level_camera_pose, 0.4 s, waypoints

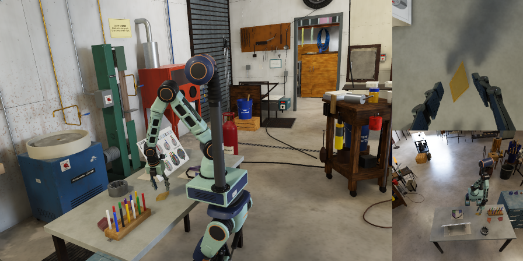R -268 775 1561, 8 95 29, 97 0 -25, 64. Base. Camera 850, -2 28 96, 100 8 0
R433694640508595529597500475064 B500500500

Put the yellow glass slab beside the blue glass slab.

R432694639508595530596500473064
